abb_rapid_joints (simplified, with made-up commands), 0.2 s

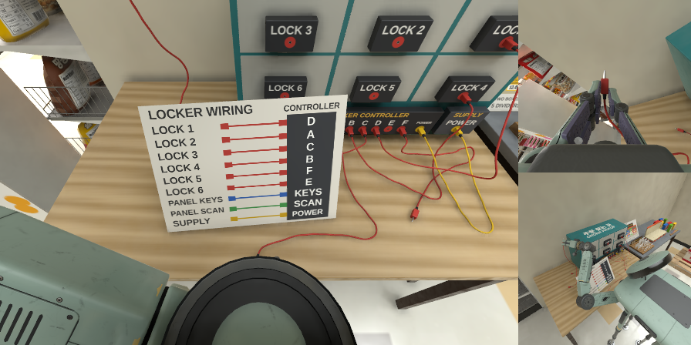R joints -79 110 46 108 -59 -78 -12, 759 205 554, 91 35 -21, 13 -74 -66, 12. Torso joints 601. Base. Head 0 53. Camera 230 0 562, 60 0 -80, 0 -100 0
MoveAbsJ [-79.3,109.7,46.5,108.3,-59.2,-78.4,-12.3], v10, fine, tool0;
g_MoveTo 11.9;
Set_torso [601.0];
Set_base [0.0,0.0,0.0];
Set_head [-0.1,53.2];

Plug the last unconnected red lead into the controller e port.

g_MoveTo 0.3;
